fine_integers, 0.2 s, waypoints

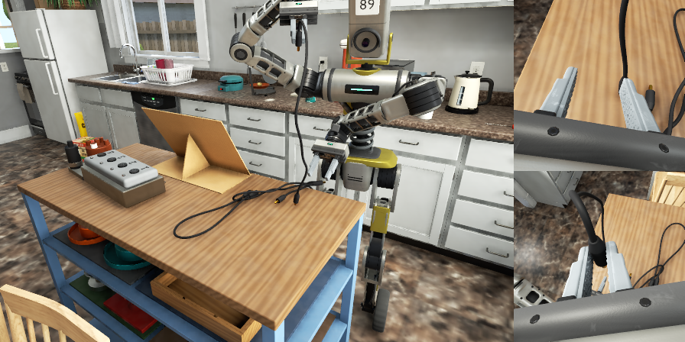R 391 -146 1421, 69 25 -67, 34 -94 0, 17. L 404 -65 1014, 82 -14 -55, -17 -99 0, 50. Base. Camera 1364 180 1471, -82 -40 -41, -42 91 -3
39112,-14644,142069,-27102,-4730,-11960,1678,40445,-6454,101381,26879,-2275,14528,5009,0,0,0

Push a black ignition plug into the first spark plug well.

39106,-14621,142137,-27080,-4733,-11984,6,41660,-7281,102130,26460,-2227,15181,5009,2,0,0
